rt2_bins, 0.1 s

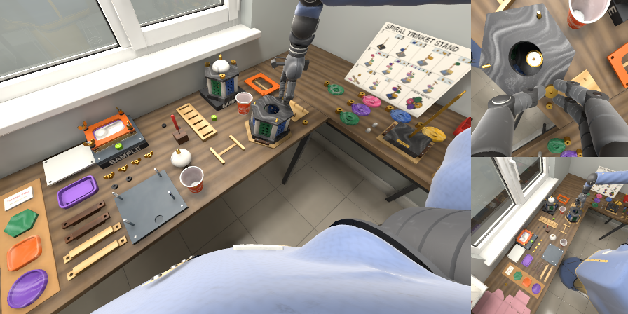R 711 -349 156, -1 0 -100, 96 -27 -1, 13, tips 0 -19 176, 15 16 177, -15 17 178. Base. Camera 126 -21 648, 55 -10 -83, -19 -98 0

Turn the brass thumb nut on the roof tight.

0 128 128 128 129 128 155 231 128 126 128 128 130 128 128 130 128 128 128 128
